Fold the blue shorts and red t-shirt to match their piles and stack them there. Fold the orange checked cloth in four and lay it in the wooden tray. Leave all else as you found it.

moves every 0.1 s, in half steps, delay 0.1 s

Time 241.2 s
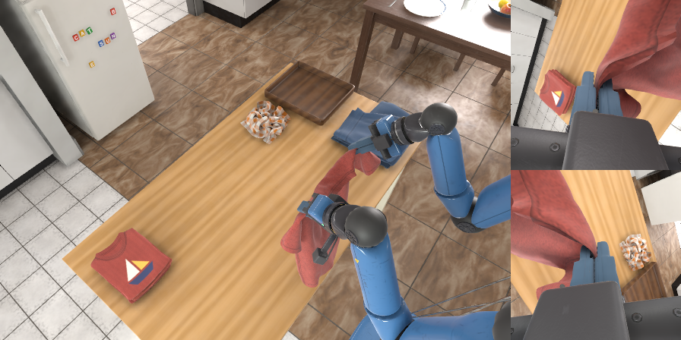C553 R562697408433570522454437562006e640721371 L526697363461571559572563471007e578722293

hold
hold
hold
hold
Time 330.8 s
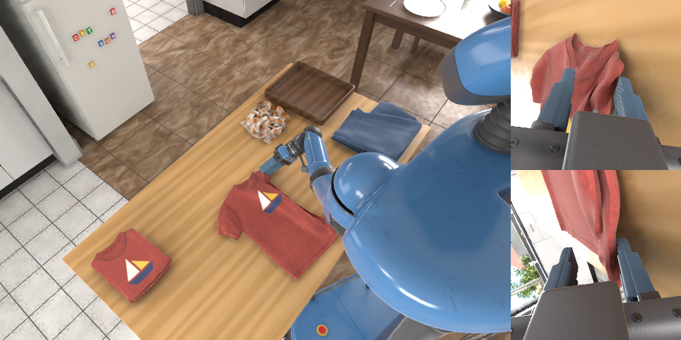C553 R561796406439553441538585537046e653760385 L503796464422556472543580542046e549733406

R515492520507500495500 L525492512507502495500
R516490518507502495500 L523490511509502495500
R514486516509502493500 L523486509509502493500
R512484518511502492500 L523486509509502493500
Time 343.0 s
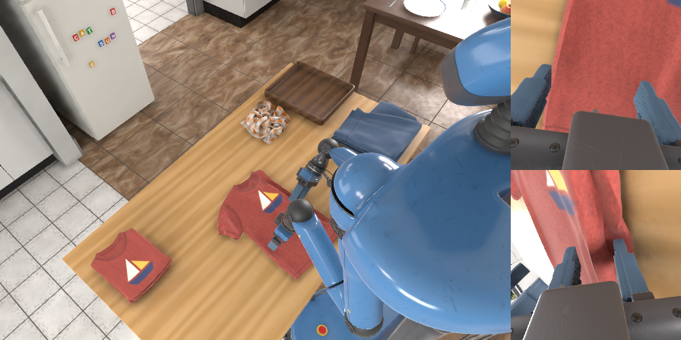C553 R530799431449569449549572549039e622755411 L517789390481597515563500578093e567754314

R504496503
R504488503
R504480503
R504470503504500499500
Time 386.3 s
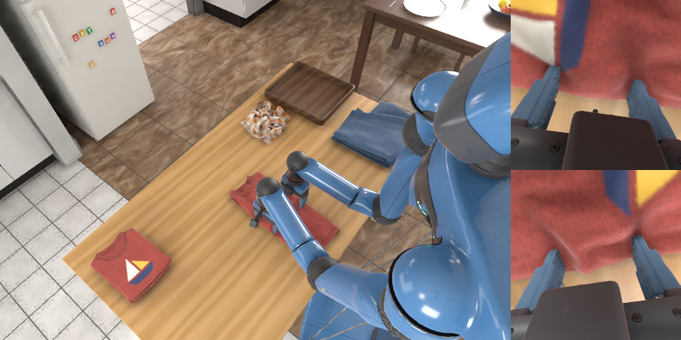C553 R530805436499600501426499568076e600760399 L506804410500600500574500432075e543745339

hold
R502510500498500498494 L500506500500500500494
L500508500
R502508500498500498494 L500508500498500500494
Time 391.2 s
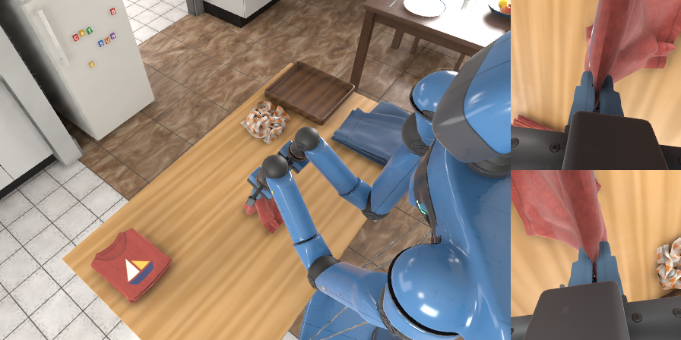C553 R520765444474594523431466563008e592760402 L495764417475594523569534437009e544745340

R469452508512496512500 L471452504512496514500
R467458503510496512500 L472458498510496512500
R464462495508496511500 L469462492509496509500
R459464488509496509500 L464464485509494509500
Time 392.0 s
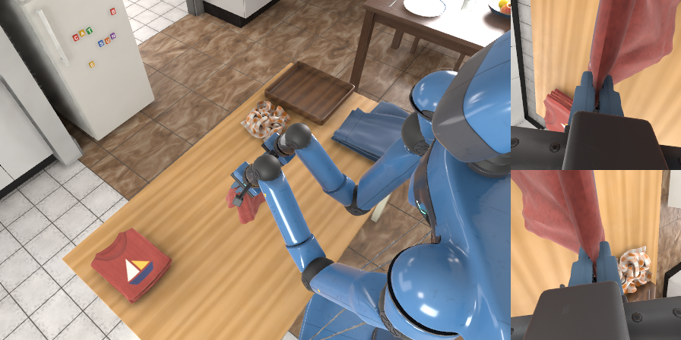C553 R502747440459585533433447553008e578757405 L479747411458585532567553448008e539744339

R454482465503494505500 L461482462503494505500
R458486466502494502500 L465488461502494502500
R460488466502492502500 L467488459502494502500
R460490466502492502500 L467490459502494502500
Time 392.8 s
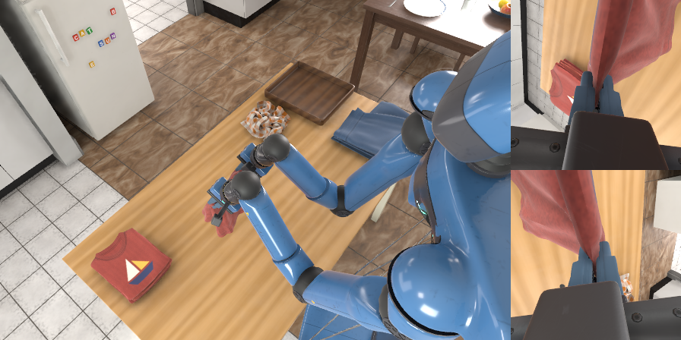C553 R482741424453583530431444545008e564753402 L463742393453583530570556455008e533745332

R459494460500494502500 L466494455502494500500
R462496458500492502500 L466494455502494500500
R460496456500492502500 L466496453500494502500
R464496456500494500500 L466496453500494502500
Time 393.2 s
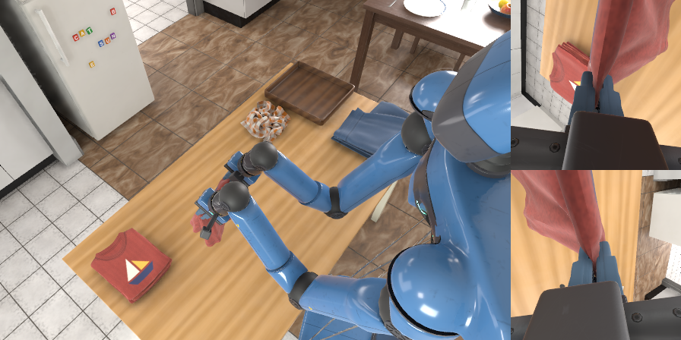C553 R473741415451582528429443541008e558750399 L455740383451583528571556458008e529745329

R471496464502494500500 L473498462500494500500
R480498473 L482498473500496500500
R490498486500498502500 L492500487
hold
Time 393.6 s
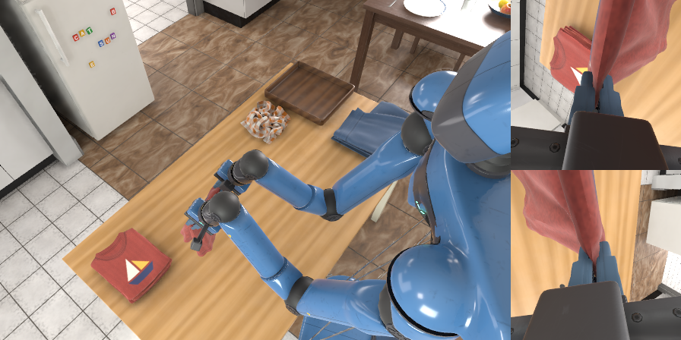C553 R467740408450582527427443539008e554747395 L450740376450583527573556461008e527745325

L500498500
L500498500
R500500500
hold
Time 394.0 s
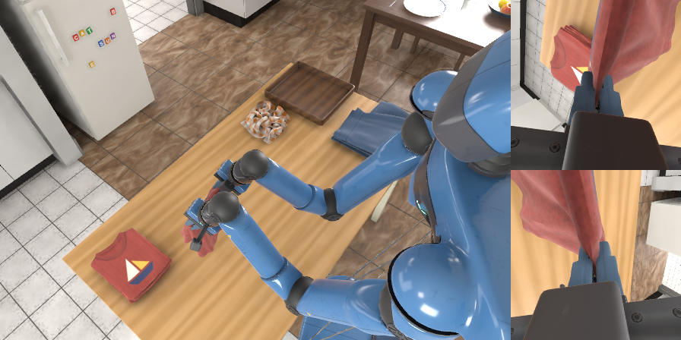C553 R467740408450582527428443539008e554747395 L450740376450583526573556461008e527745325

hold
hold
hold
hold
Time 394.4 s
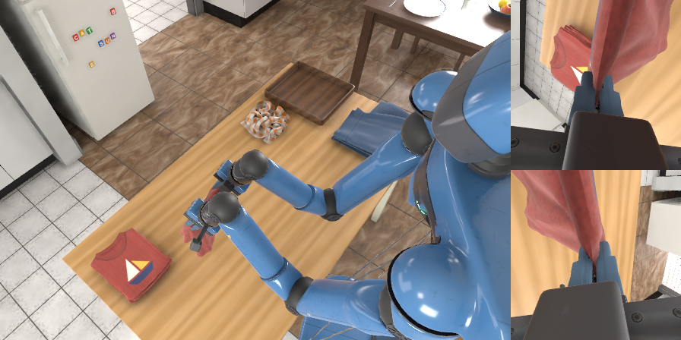C553 R467740408450582527428443539008e554747395 L449740376450583526573556461008e527745325

hold
hold
hold
hold
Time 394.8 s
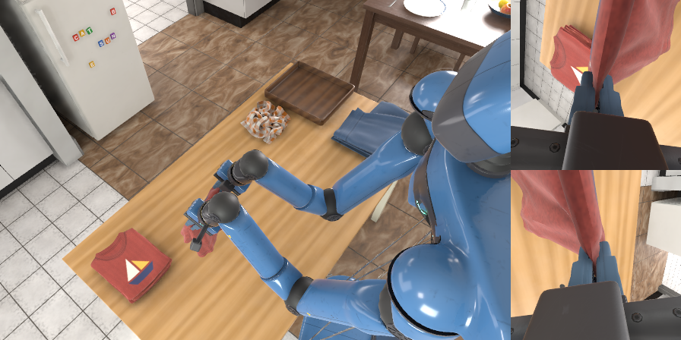C553 R467740408450582527428443539008e554747395 L450740376450583526573556461008e527745325

hold
hold
hold
B502506498
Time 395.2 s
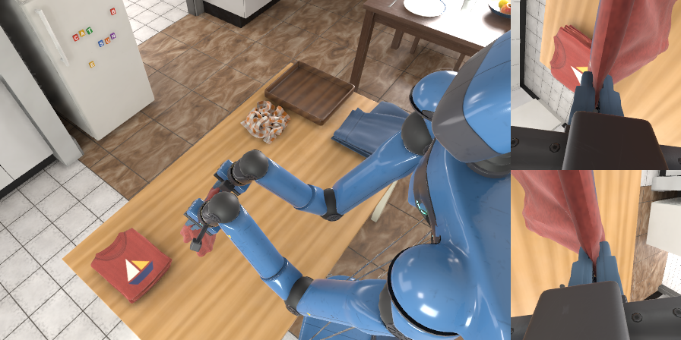C553 R467740408450582527428443539008e554747395 L450740376450583526573556461008e527745325

B505517493
L499500496502498500500 B508529487
B511540482
B514549479
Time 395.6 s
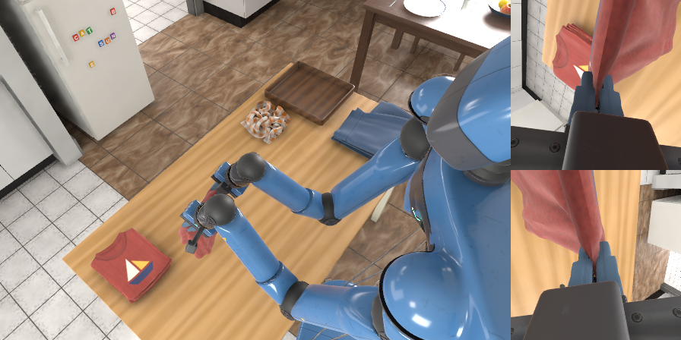C553 R464740405450582528429443541008e551747391 L446740373450582527572557459008e523745321

B517555476
B518558474
B517558474
R500500502 B516555475
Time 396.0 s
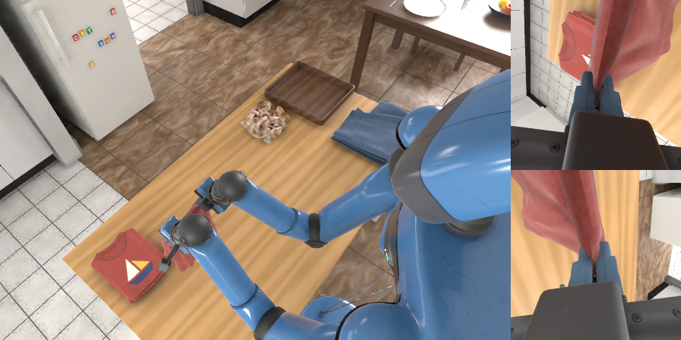C553 R453740393453582532432443546008e540747374 L433740362453582532568557454008e507745306

B515550477
B512542481
B509532486
B506520491
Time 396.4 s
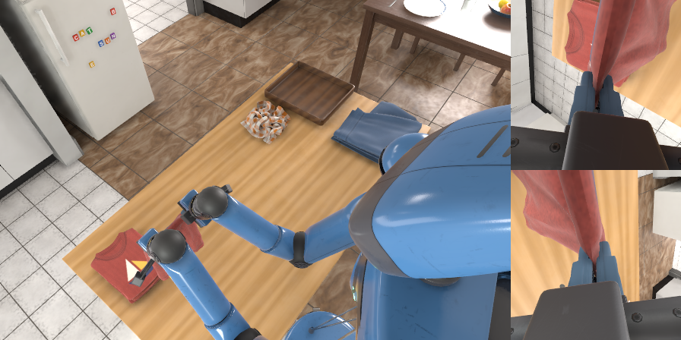C553 R444740384455582535435443550008e529747359 L422740355455582535565557450008e491745294

B502508496
hold
hold
hold
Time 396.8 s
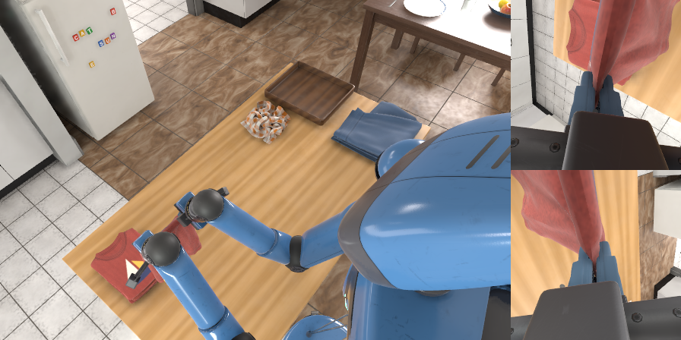C553 R443740384456582535436443551008e527747355 L421740355456582535565557449008e487745291

hold
hold
hold
hold
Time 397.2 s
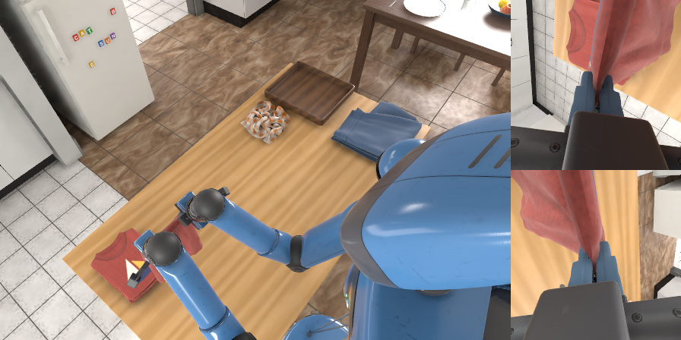C553 R443740383456582535436443551008e527747356 L420740355456582535565557449008e488745291

hold
hold
hold
hold
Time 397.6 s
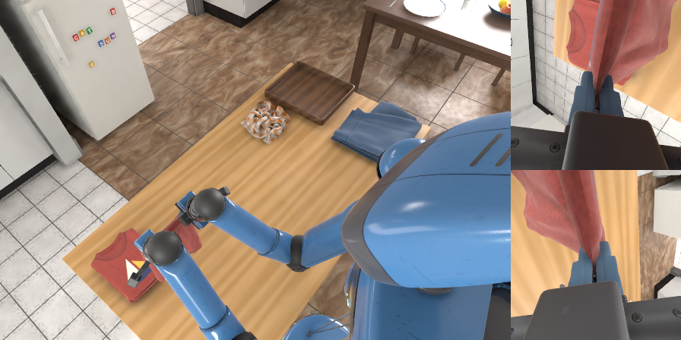C553 R444740384455582535436443551008e527747355 L421740355455582535565557449008e488745291

hold
hold
hold
hold
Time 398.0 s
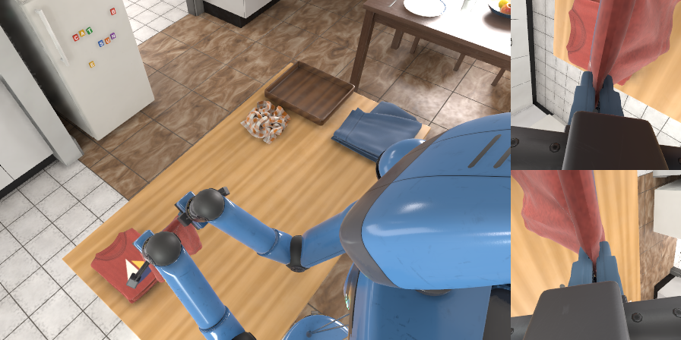C553 R443740383456582535436443551008e527747355 L421740355456582535565557449008e488745291

hold
hold
hold
hold
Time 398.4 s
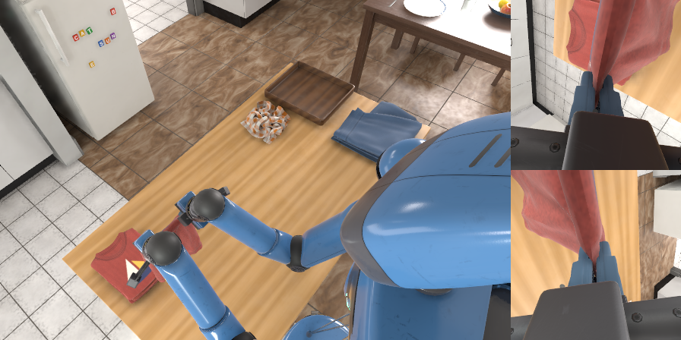C553 R443740383456582535436443551008e527747355 L421740355455582535565557449008e488745291

hold
R490498499 L490498499
R478496499502500502500 L476496499502500502500
R464494499 L462494499
R452492499503500505500 L454492499503502505500
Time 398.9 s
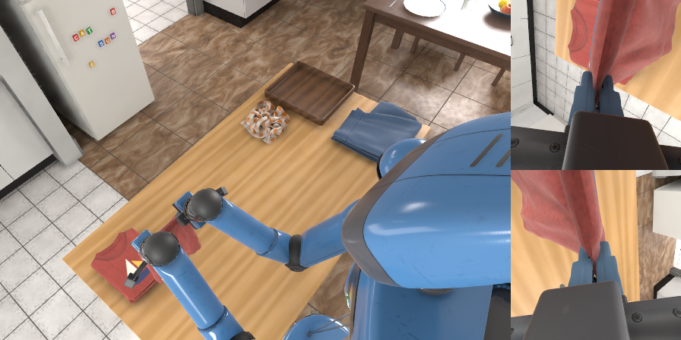C553 R441740383455582536436443551008e525746355 L418740355455582535564557449008e486745291

R450492499503502505500 L449494501
R451494501503502505500 L451494501503500505500
R453494503503500505500 L451492501503500505500
R453494503503500507500 L453494503503500505500
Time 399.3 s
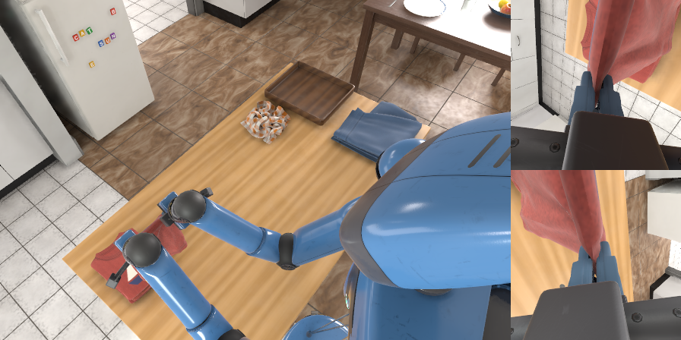C553 R430739383454580538438440551008e519742355 L407739355453580537563560450008e481742292

R453494505503500507500 L453494505503500505500
R452496507503500505500 L452496507503500505500
R452496509503500505500 L452496509505500507500
R454498510503498505500 L454498510
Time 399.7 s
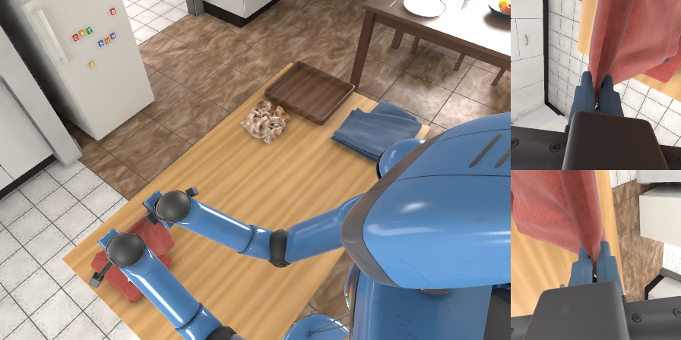C553 R419738385452578540440438549008e513737355 L396738356451578539561562451008e475738292

R456498510503498507500 L454498512503500505500
R454498512505500507500 L454498512505500505500
R454500514505500507500 L454498514505500507500
R454500514503500507500 L452500513503500507500
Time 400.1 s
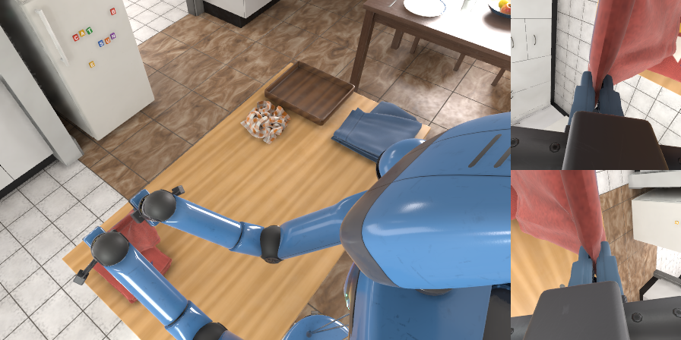C553 R409738387449575541441434547008e508733356 L386738359449576541559565453008e471734293

R453500516503500505500 L453500516503500507500
R453500518505500505500 L453500516505500505500
R455500520505500507500 L455502518505500505500
R456500522503500507500 L457500520505500507500
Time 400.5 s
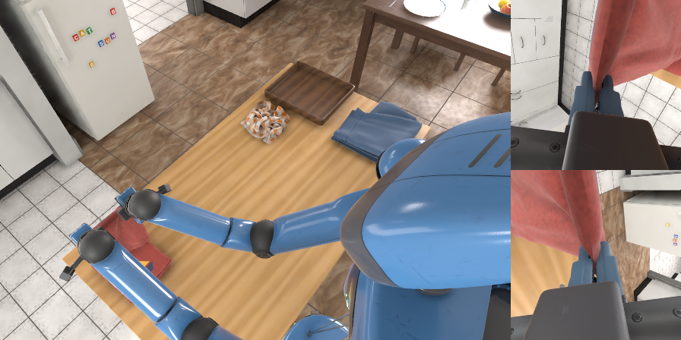C553 R398738391447572544444431546008e503726357 L375738362446572543556569454008e466729295

R458502524503500507500 L458500522
R460502525503500505500 L460502525503500505500
R462506527503500505500 L462504527503500505500
R462506527503500505500 L462508525503500505500
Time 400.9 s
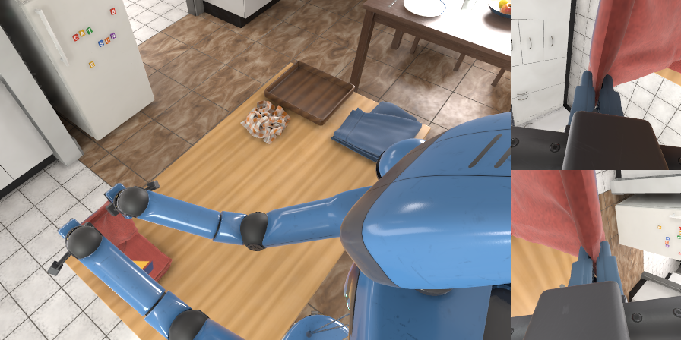C553 R388739396444569545446428544008e497719359 L365739368444569545554572456008e461721297

R471506522503500505500 L471506522503500505500
R480504515 L480504515
R491502509 L491500509502500502500
L500498502
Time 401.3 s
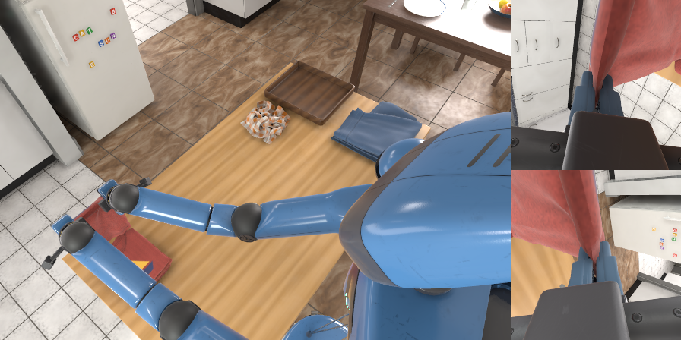C553 R381741401443567547448426543008e493711362 L358741372442567546552574458008e457714300

hold
hold
hold
hold
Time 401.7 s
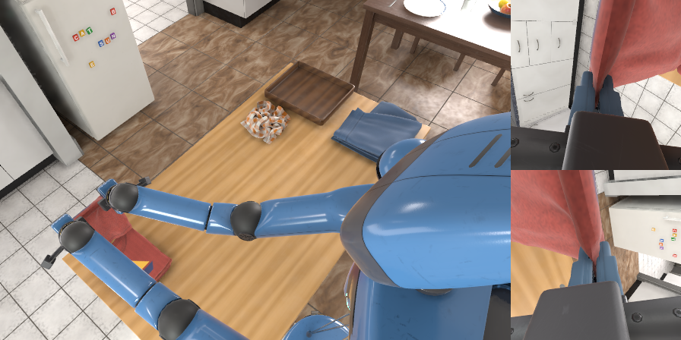C553 R381741401442567547448426543008e493711362 L358741373442567547552574458008e457714300

hold
hold
hold
hold
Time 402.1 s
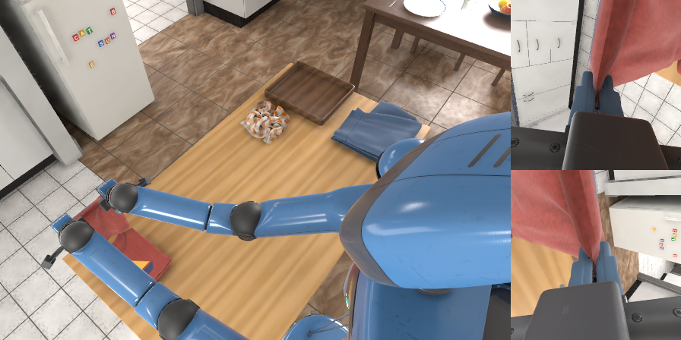C553 R381741401443567547448426543008e493711362 L358741373442567547552574458008e457714300

hold
hold
hold
hold
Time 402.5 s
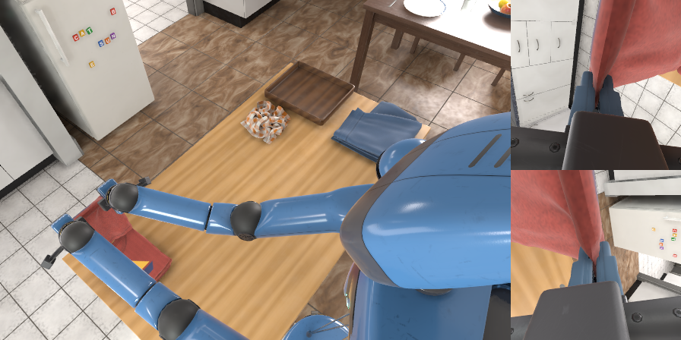C553 R381741401443567547448426543008e493711362 L358741373442567547552574458008e457714300

hold
hold
hold
hold
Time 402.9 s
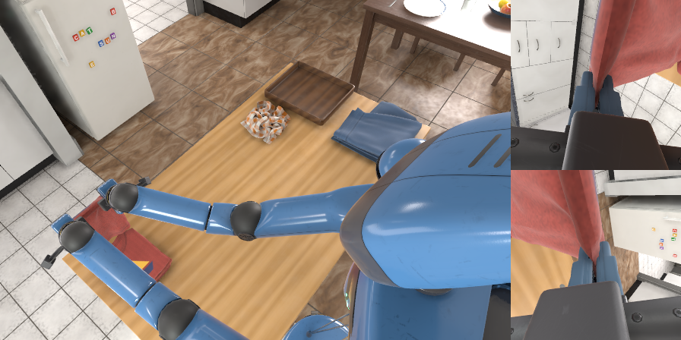C553 R381741401443567547448426543008e493711362 L358741373442567547552574458008e457714300

hold
hold
hold
hold
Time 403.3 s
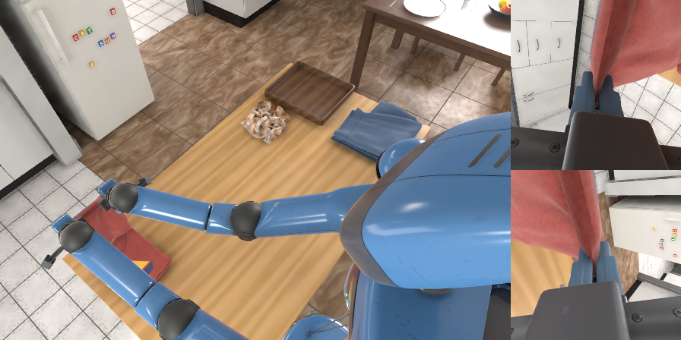C553 R381741401443567547448426543008e493711362 L358741373442567547552574458008e457714300

hold
hold
hold
hold
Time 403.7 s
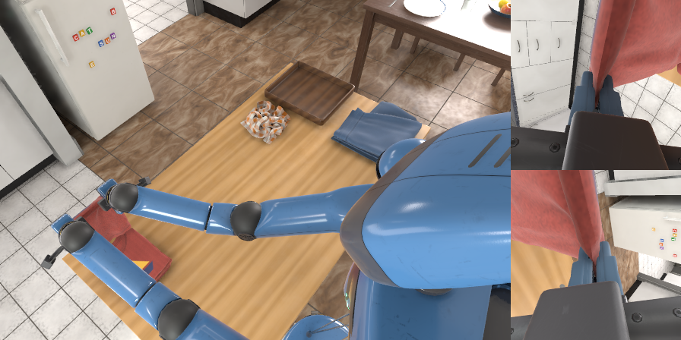C553 R381741401443567547448426543008e493711362 L358741373442567547552574458008e457714300

hold
hold
hold
hold
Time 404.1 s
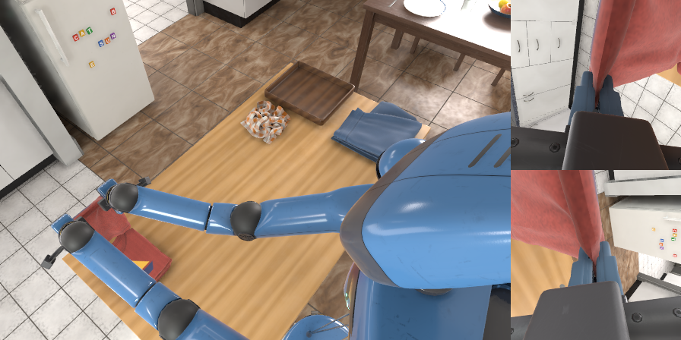C553 R381741401443567547448426543008e493711362 L358741373442567547552574458008e457714300

hold
hold
hold
hold
hold
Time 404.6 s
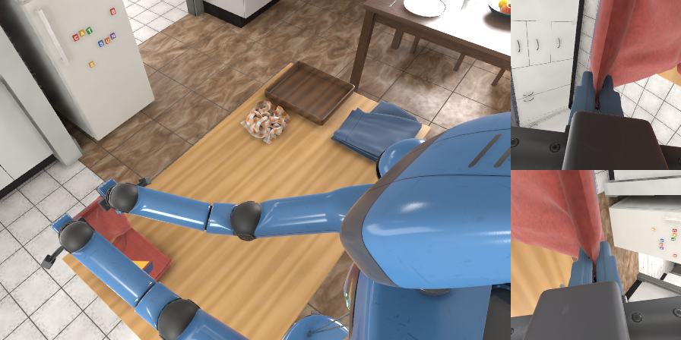C553 R381741401443567547448426543008e493711362 L358741373442567547552574458008e457714300

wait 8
R491498505502500502500 L491498505502500502500
R480500509503500505500 L480500509
R474502514503498505500 L474504512502500502500
R471506516503498505500 L474508514504500503500
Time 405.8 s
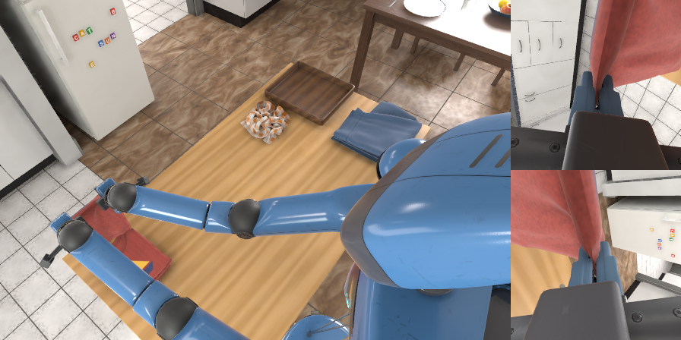C553 R379741402442566547449425542008e492708362 L356741374442566547551575458008e455710301

R480508511 L480510511504500503500
R491512505502500502500 L489512505502500502500
R498520500 L498520500
R505526497 L505524497
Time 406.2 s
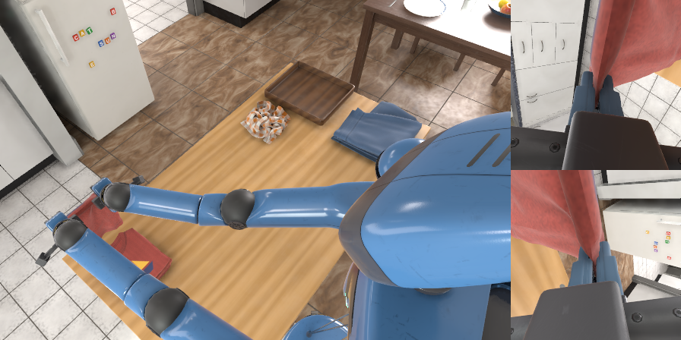C553 R374743405440564548450423540008e488699364 L351744376441565548550576459008e452702303

R509520493 L509522493
R514514488 L514514488
R521510483 L521508483
R527506480 L527506480
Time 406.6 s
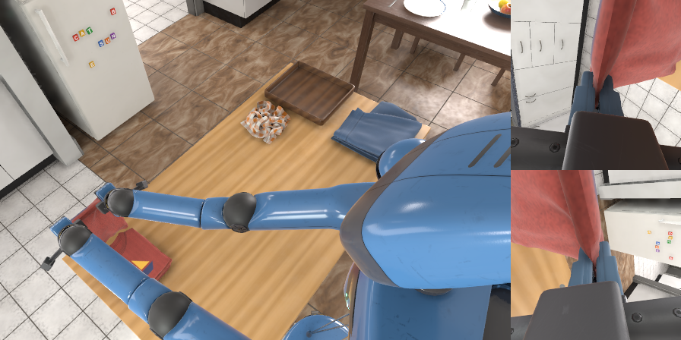C553 R376748403440564548450423540008e490704363 L353748375441565548550576459008e454708301

R529506478 L529506478
R527508480 L527506478
R525508481 L523510479
R523510483 L521512483
